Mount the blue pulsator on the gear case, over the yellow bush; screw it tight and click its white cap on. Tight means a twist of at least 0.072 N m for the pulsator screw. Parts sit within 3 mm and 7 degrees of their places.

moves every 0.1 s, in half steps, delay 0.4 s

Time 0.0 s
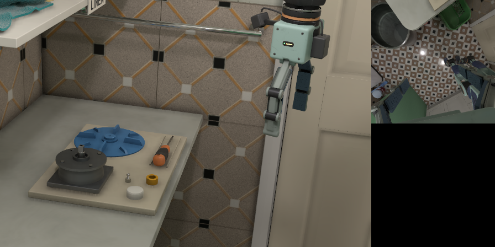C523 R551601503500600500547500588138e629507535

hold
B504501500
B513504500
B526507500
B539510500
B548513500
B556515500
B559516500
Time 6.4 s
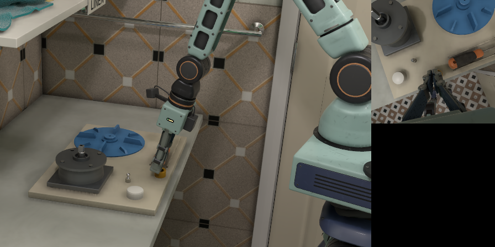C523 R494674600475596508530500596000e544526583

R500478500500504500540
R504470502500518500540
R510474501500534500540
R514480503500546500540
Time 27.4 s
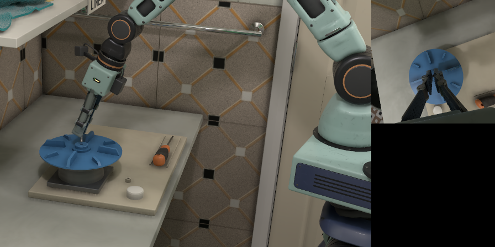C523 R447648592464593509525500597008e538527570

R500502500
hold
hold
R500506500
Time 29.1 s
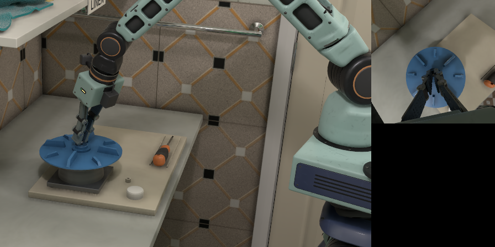C523 R447653592471592524563499578008e531533551

R500504502500540502500
R500504502500524502500
R500504502500512502500
hold
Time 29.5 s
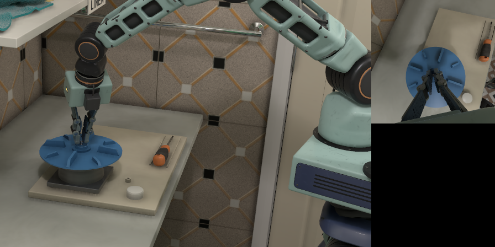C523 R447653592487593536593499535008e526542538

hold
R498504502500500500510
R498504502500500500509
hold
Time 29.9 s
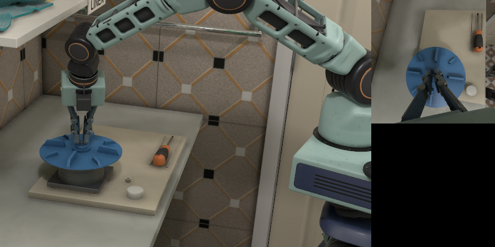C523 R447653592493592537598500520008e524547535

hold
R502500500500496500500
R500500502498472500500
R500498502498444500500
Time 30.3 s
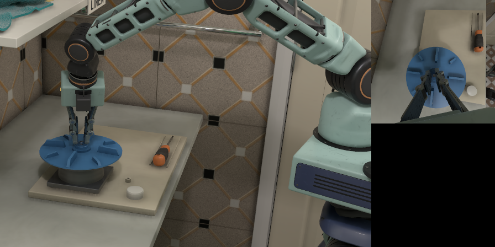C523 R447653592493592537598500520017e523547535

R500498502498418500500
R500500500500400500500
R500498500500398500500
R500498498500404500500
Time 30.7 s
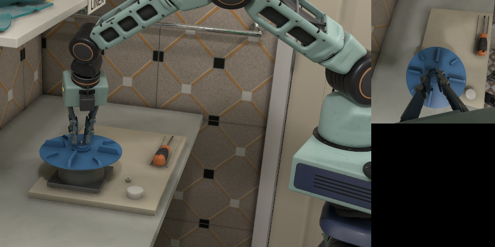C523 R447653592487593535594500534017e524545537

R498498498498408500500
R500498498498408500500
R500498500500404500500
R498500498500398498500
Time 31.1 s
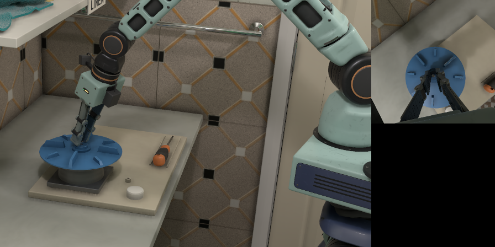C523 R447653592467593518548500587017e532532555

R498500500498398498500e513552617
R500500502496414500500
R502502500498438500500
R500502498500468500500
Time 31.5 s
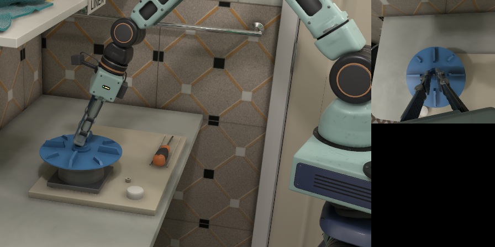C523 R447653592463593494479499598017e539531584

hold
hold
hold
R502502502
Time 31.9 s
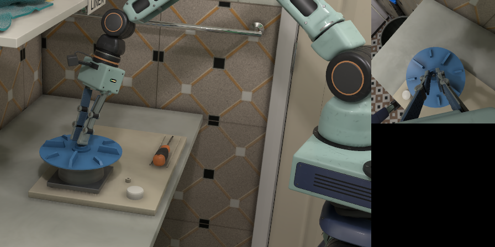C523 R447653592473593475430499571017e540541603

R502504500498500500483
hold
hold
hold
R500500500500504500500
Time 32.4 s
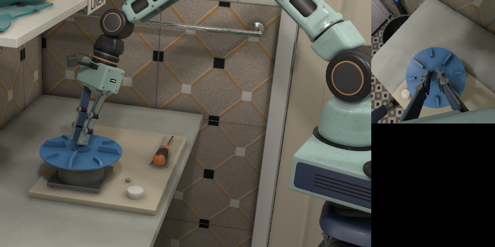C523 R447653592474593474429500571017e540542604

R500500500500528500500
R500500500500554500500
R500500500500578500500
R502502500500594498500
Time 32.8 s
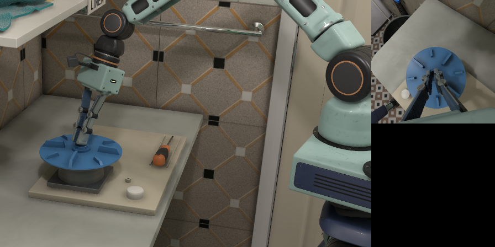C523 R447654592474593473429500571008e540542605

R502502502500598496500
R502502502498594496500
R502502502496592498500
R502502502498590500500
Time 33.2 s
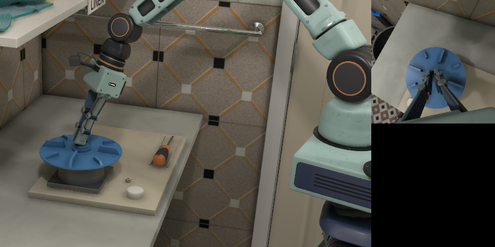C523 R447654592465592485460499592008e540535595

R502504504498594500500
R502502504498600500500
R502502502500596500500
R502500502502584500500
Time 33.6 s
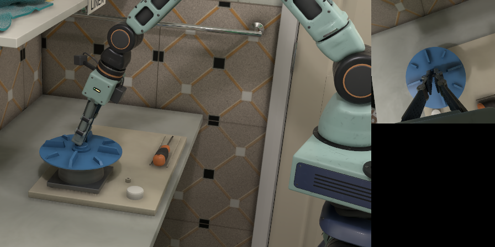C523 R447653592464593512531500595008e534530567

R502500502502562502500
R502500502500538502500
R502500502500518502510
R500500502500506500509
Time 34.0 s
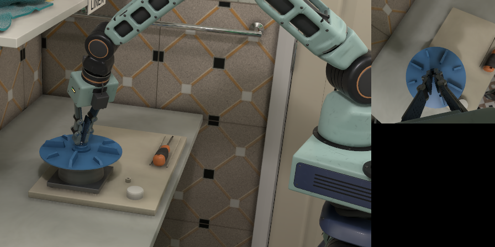C523 R447653592481593532586500551008e527540541

hold
hold
R500500498500488500500
R500500498500462500500
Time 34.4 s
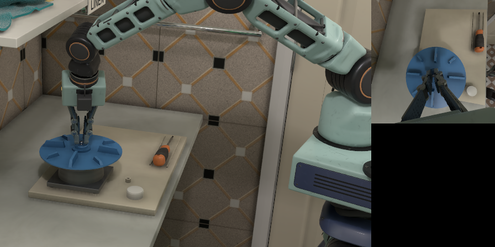C523 R447653592492593536598501520009e523547535

R500498500500432500500
R500500500500408500500
R500500500498398500500
R500500498498402500500
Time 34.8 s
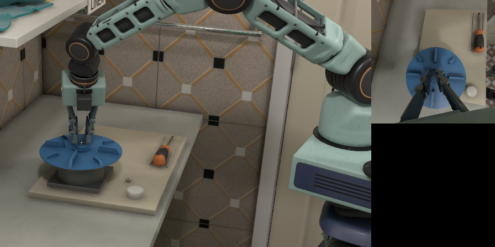C523 R447653592491593536597500523017e524547536

R498498498500406500500
R498498498500406500500
R500498498500406500500
R500500500498402500500
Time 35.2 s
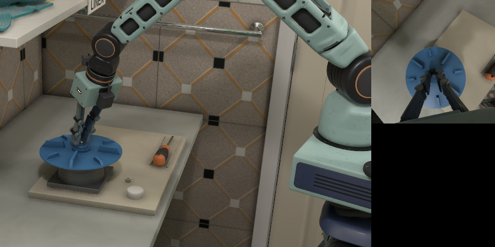C523 R447653592472593524565500576017e530534550

R498502498498396498500
R498502500498404500500
R500502500498422500483
R502502500498450500500
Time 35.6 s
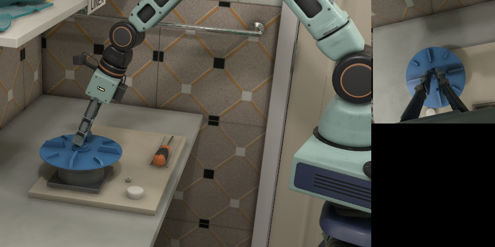C523 R447653592462593501500499600017e538530579

hold
hold
hold
R500502500500518500500
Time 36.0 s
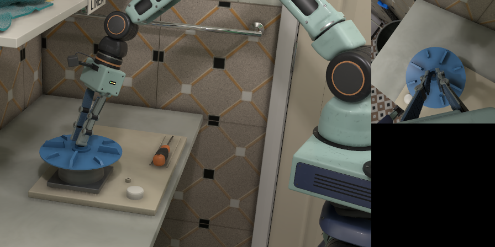C523 R447653592471593477436500577014e540540602

R500502500500544500500
R500502500500572500500
R500504500500594498500
R502504502498602496500
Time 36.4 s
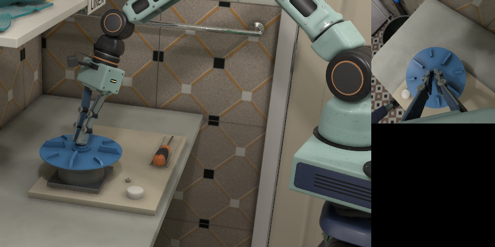C523 R447653592473593474430500571008e540542605

R502504502498598498500
R502506502498594498500
R502506502498592498500
R502506502498592498500
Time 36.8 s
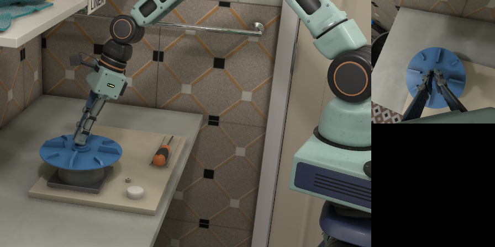C523 R447653592463592491473499596007e540533591

R502506504498598500500
R502504504498604500500
R502504502500594500500
R502504502502574502500
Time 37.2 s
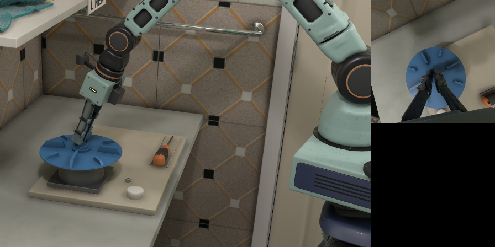C523 R447653592466593517544500590007e533530561

R502504502502542502500
R502504502500514502500
hold
hold
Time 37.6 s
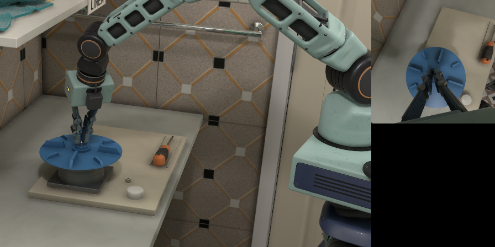C523 R447653592486593534593500538007e526543538

R500504500500500498510
R500504500500500498509
hold
hold
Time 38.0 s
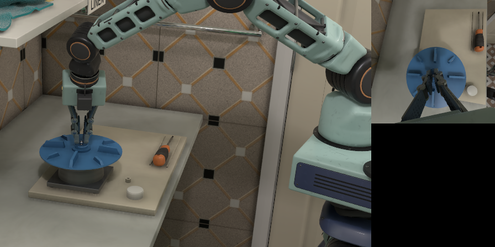C523 R447653592491593536598501519007e524547535

R500500500500490500500
R500500500500464500500
R500498502500436500500
R500500502500410500500
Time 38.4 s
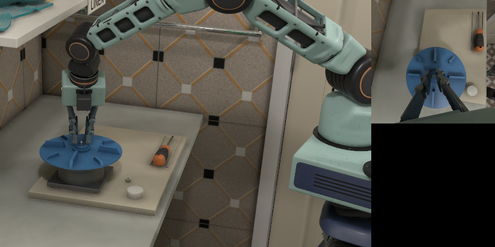C523 R447653592492593536598501519016e523547536

R500500500500396500500
R500500498500400500500
R498500498500406500500
R498500498500408498500
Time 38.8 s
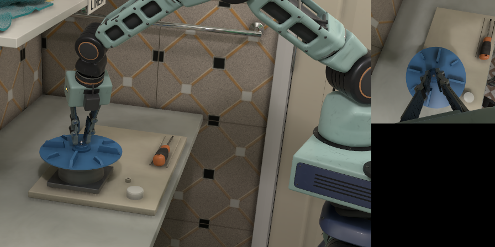C523 R447653592483593533590501544017e526541539

R500498498500406498500
R500500498498404500500
R498500498498396500500e522542633
R498500500498402500500
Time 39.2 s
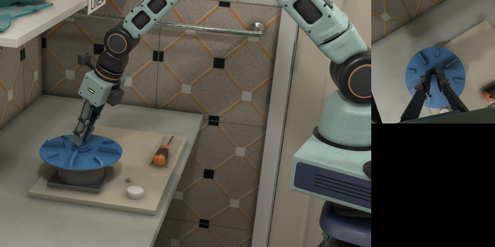C523 R447653592466593517544500590017e534530564

R500502500498420500500
R500504502498448500483
R500502500498478500500
R500502498500494500500
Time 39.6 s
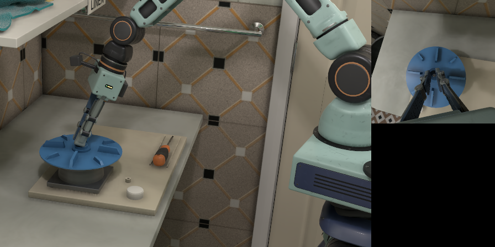C523 R447653592465593488464499593017e540534593

hold
hold
hold
R500500500500514500500
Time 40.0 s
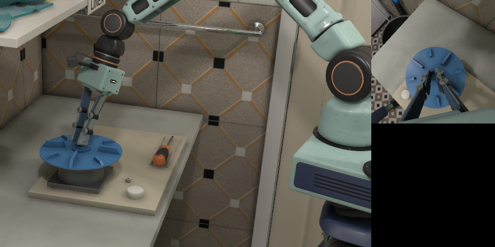C523 R447654592473593474430500571011e540542604

R500500500500540500500
R500500500500568500500
R500500502498588498500
R502502502498596498500
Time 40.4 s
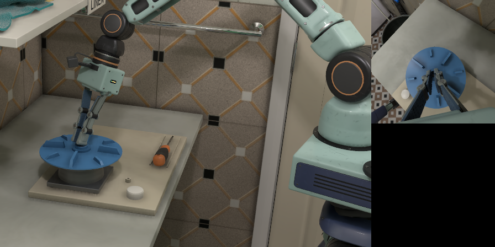C523 R447654592473593474429500571008e540542604

R502502502498596498500
R502502502498594498500
R502502502498590498500
R502504502498592500500
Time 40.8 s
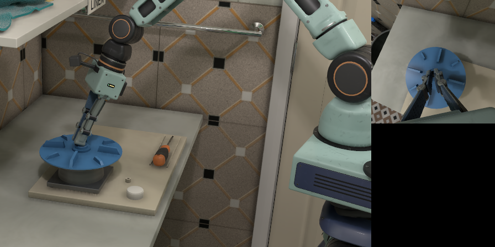C523 R447654592464593489469499595008e540533592

R502502504498598500500
R502502504498600500500
R502500502500592502500
R502500502500576502500
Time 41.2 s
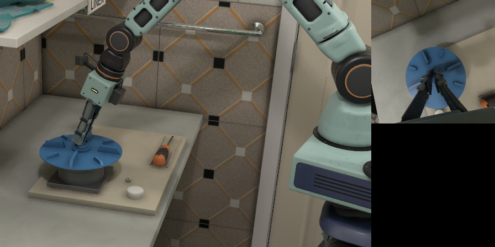C523 R447654592465593515539500592008e533530562

R502500502500548502500
R502500502500526502510
R502500502500512502509
hold
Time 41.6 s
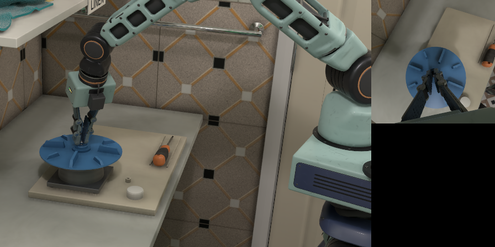C523 R447654592484593534590500543008e526542538

hold
R500502498500496500500
R500500498500474500500
R498500498500446500500
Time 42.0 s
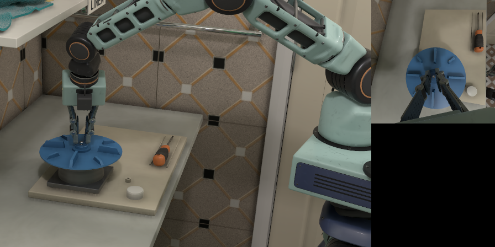C523 R448653592492593537598501519017e523547535

R498500500500418500500
R500500502500400498500
R500500502500398498500
R498500500498404500500
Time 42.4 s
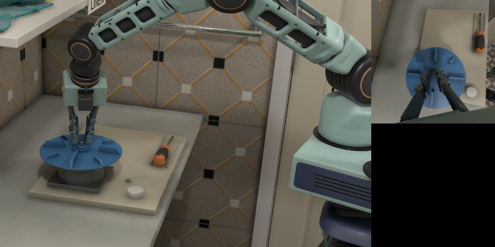C523 R447653592489593536596501527017e524546535

R500500498498406500500
R500500498500408500500
R500500498500406500500
R498500498498400500500
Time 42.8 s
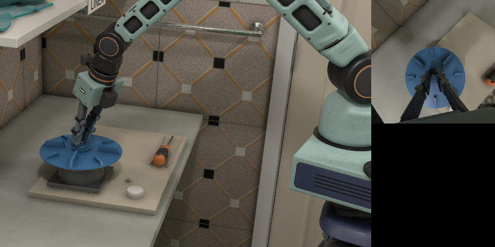C523 R447653592469593522558500582017e531532553

R498500500498396500500
R500502502498412500500e505554588
R500504500498436500483
R500502498498466500500
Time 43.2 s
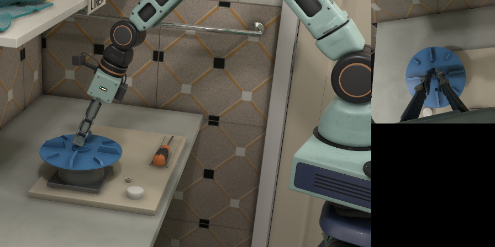C523 R447653592463593498491499600017e538530583

hold
R502502500500498500500
hold
hold
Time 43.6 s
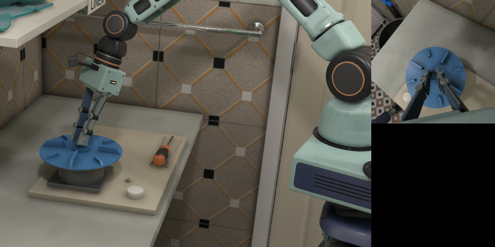C523 R447654592472593475433500574017e540540602

R500500500500508500500
R500500500500532500500
R500500500500558500500
R500502500500584498500
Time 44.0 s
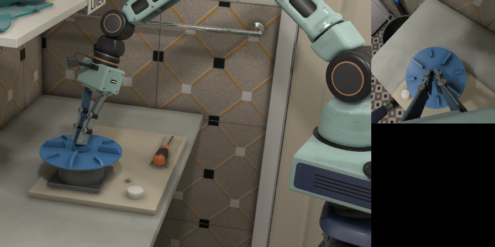C523 R447654592473593474429500571008e540542603

R500502502500600496500
R502502502498600498500
R502502502498596498500
R502504502498592498500
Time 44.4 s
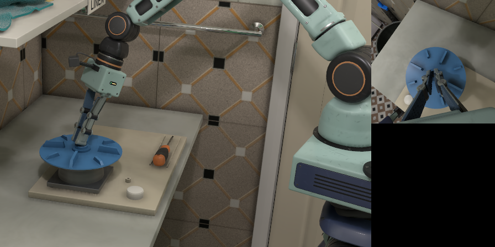C523 R447654592467592481448499585008e540537598

R502504502498592498500
R502504504498594500500
R502502504498602500500
R502502502500600502500
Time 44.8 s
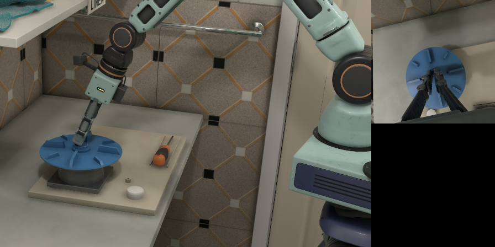C523 R447654592463592508519500598008e536530571

R502502502502584502500
R502502500502556502500
R502502502500528502500
hold
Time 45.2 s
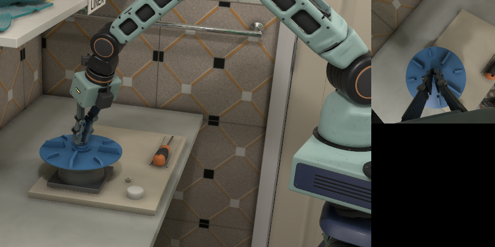C523 R447654592478593529580500560008e528538543

hold
R500502500500500498510
R500502500500500498509
hold
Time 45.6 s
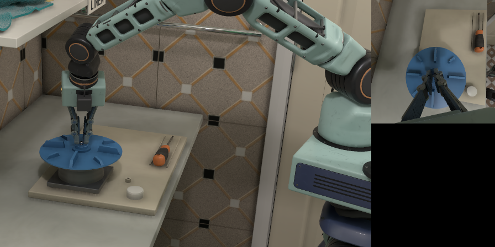C523 R447654592492593537598501520008e523548534

R502502500
R500502500500498500500
R500500500500476500500
R500500500500448500500
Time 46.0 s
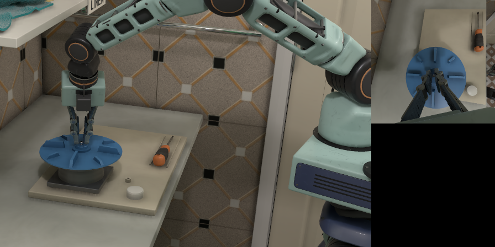C523 R447653592492593537598500519015e523548534

R500500502500422500500
R500500502500402500500
R498500500498398500500
R500500498498404498500
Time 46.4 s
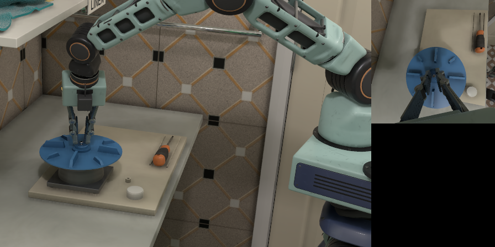C523 R447653592490593536597500526017e524546535

R498500498500406500500
R498500498500406500500
R500500498500406500500
R498500498498400500500
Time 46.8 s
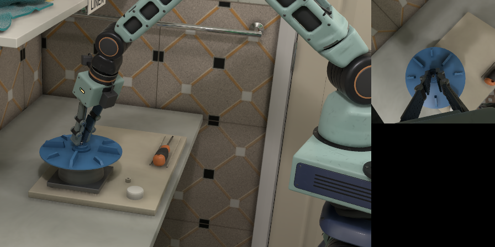C523 R447653592469593522559501580017e531533553

R498500498498396500500
R500502502498412500500
R500502500498434500483
R500502500498462500500
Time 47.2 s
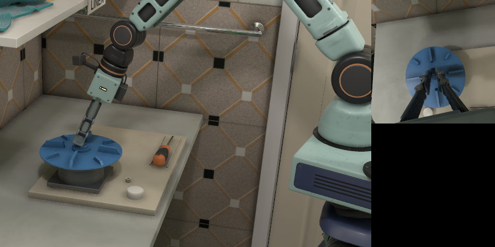C523 R447653592463593498493499600017e538530582

hold
hold
hold
hold
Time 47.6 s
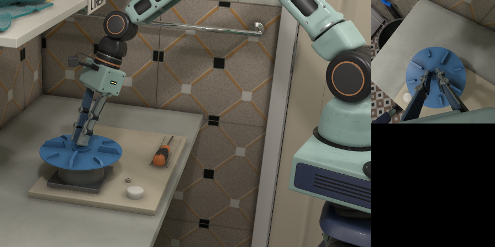C523 R447654592472593476433500575015e540540603

R500502500500504500500
R500502500500526500500
R500502500500554498500
R500502500500580498500
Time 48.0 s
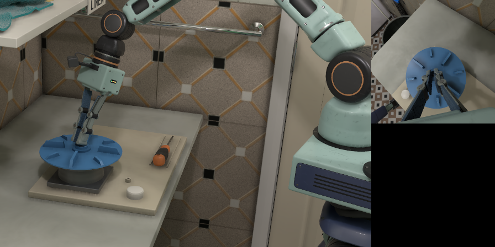C523 R447654592473593473429500571008e540542604

R502502502500596498500
R502504502500598498500
R502504502498594498500
R502504502496590498500
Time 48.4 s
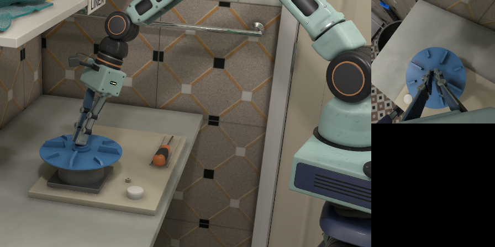C523 R447654592469592477440500580008e541538600

R502504502496592498500
R502504504498594498500
R502504502500600500500
R502502502500598500500
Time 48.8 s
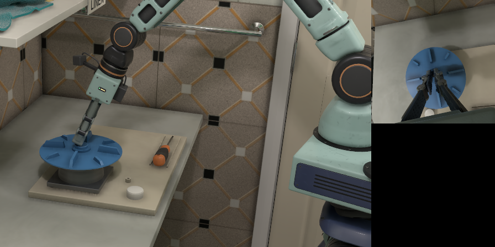C523 R447654592462592506514499599008e536529574

R502502502500584502500
R502502502500562502500
R502502500502536502500
R500502500502518500510
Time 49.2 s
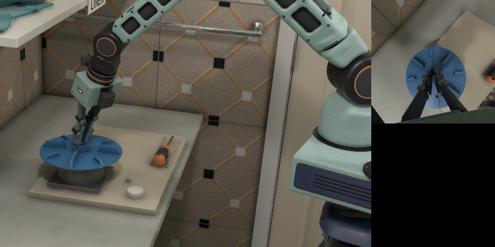C523 R447653592475593528576500565008e529536545

R500502500500506500509
hold
R502502500
R500502500500486500500
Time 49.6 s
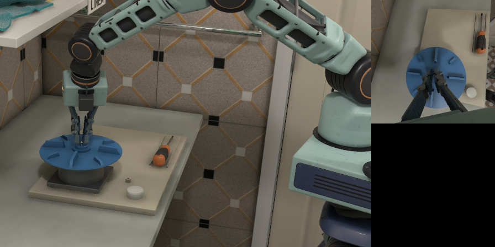C523 R447653592491593537598501522007e524547535

R500500500500462500500
R500500500500434500500
R500502500500408498500
R500502500500398498500
